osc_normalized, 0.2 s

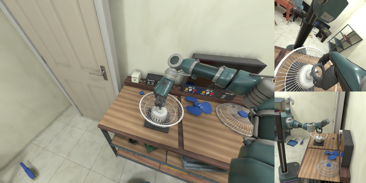R 461 -202 198, 1 0 -100, -67 74 -1, 48, tips 15 15 124, 24 77 125, 6 77 125, -10 43 56, -22 42 51. Base. Camera 135 -16 592, 74 -10 -67, -14 -99 0

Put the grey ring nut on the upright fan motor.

[-0.004, 0.006, -0.146, 0.002, 0.008, 0.192, 0.32, 0.000, 0.000, 0.000, 0.000, 0.000, 0.000, 0.000, 0.000, 0.000, 0.000, 0.000, 0.000, 0.000, 0.000, 0.000, 0.000, 0.000, 0.000]
